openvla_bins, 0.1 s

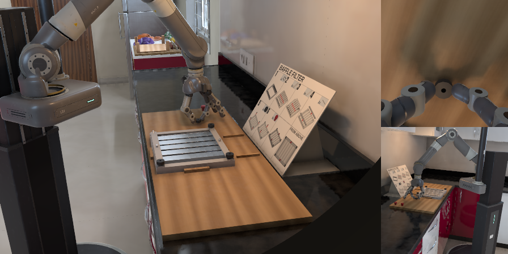R 32 -42 1601, 6 93 38, 86 -24 45, 20, tips 0 -24 175, 30 105 172, 0 19 178, -30 99 175. Base. Camera 586, -3 -93 -36

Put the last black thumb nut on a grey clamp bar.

126 118 122 128 121 125 9 128 128 128 128 127 129 128 128 128 128 127 128 128 128 128
